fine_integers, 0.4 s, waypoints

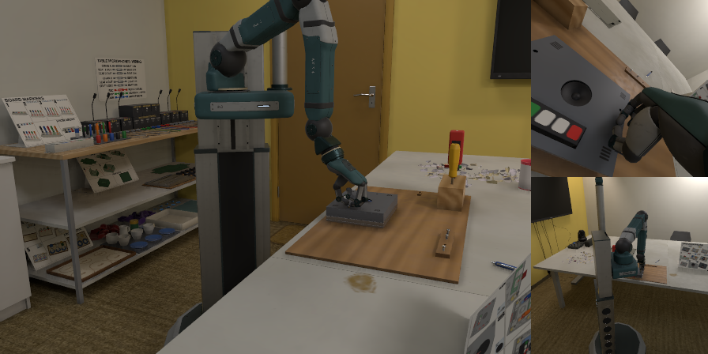R 344 331 53, -3 -8 -100, 64 77 -8, 0, tips 17 35 107, 19 54 108, 7 44 67. Base. Camera 1514 38 416, -97 5 -22, 5 100 -1
34400,33092,5289,10658,29509,-1354,0,1726,3484,10670,1881,5364,10841,653,4351,6724,0,0,0

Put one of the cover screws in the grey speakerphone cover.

34367,33081,5244,10665,29498,-1367,468,1736,2963,10739,1805,5829,10856,653,4351,6824,2,0,-3
